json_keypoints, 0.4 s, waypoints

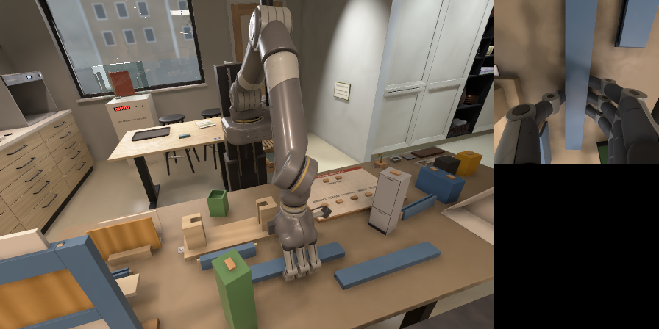R 653 -50 30, -1 0 -100, 100 0 -1, 34, tips 0 -30 175, 30 27 178, 0 27 178, -30 27 178. Base. Camera 1030 -229 554, -86 18 -47, 25 96 -9
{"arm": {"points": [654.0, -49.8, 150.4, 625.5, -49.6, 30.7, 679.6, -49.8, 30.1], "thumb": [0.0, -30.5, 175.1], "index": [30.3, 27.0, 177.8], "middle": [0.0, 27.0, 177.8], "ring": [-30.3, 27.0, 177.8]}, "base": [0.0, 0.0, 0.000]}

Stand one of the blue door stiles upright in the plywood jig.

{"arm": {"points": [646.5, -63.2, 223.4, 634.7, -59.3, 102.4, 674.0, -63.7, 104.9], "thumb": [0.0, -8.4, 166.8], "index": [30.3, 14.1, 173.9], "middle": [0.0, 14.1, 173.9], "ring": [-30.3, 14.1, 173.9]}}
